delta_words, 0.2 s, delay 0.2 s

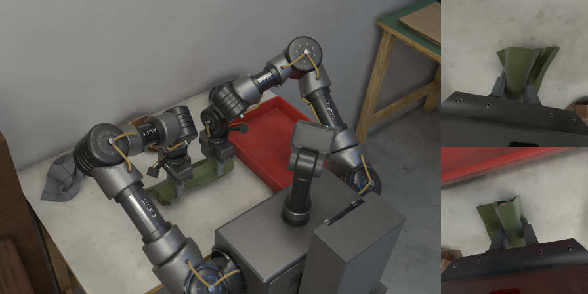R 25 1181 1145, 0 100 0, 60 -1 -80, 30. L -91 1181 1058, 0 100 0, -60 0 80, 31. Base. Camera 1212, 2 69 72, 100 -3 0

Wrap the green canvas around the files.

R up 6 tipaway 0 close 5 L up 5 near 1 tipaway 0 close 5 B500500500
